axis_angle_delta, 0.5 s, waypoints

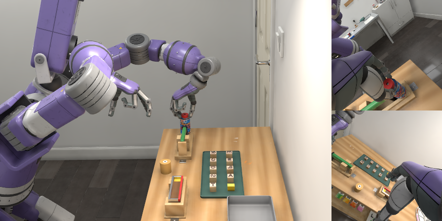R 355 -16 255, 0 0 -100, 100 0 0, 96, tips 15 -12 123, 24 105 124, 6 106 125, -10 40 66. L 503 289 108, 0 0 -100, 99 -11 0, 23, tips 15 -26 124, 24 -64 125, 6 -65 125, -10 -40 66. Base. Camera 614 -1277 796, -11 91 -39, 99 8 -8

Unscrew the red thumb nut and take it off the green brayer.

right position: 0.0 0.0 0.0; thumb: 0.0 0.0 0.0; index: 0.0 0.0 0.0; middle: -0.1 0.0 0.0; ring: 0.0 0.0 0.0
left position: 0.0 0.0 -0.1; rotation: -0.02 -0.01 1.00 9.9; gripper: 0.5; thumb: 0.1 -1.3 -0.3; index: -0.1 0.5 -0.1; middle: 0.0 0.7 -0.2; ring: 0.0 0.0 -0.5
base: 0.0 0.0 0.0
